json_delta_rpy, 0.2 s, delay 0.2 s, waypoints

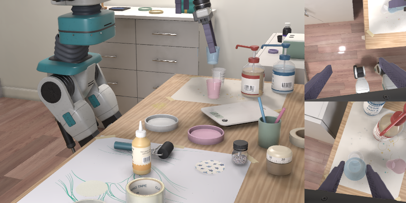R 617 -59 902, 25 3 -97, 10 -99 0, 57. L 439 138 1029, 0 0 -100, 0 -100 0, 128. Camera 950 -1863 1297, -30 90 -32, 95 31 -2

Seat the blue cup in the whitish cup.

{"right": {"position": {"x": 23.5, "y": 0.0, "z": -7.7}, "rotation": {"roll": -0.1, "pitch": -0.2, "yaw": -0.4}, "grip": 0.43}}
